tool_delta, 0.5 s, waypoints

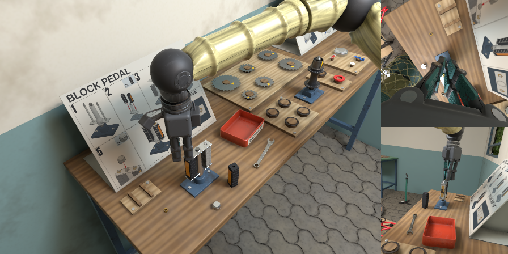R -51 519 494, 1 100 1, -6 -1 100, 10. Camera 667, -4 66 75, 100 6 0

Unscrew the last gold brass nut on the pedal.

R491485499501501375496
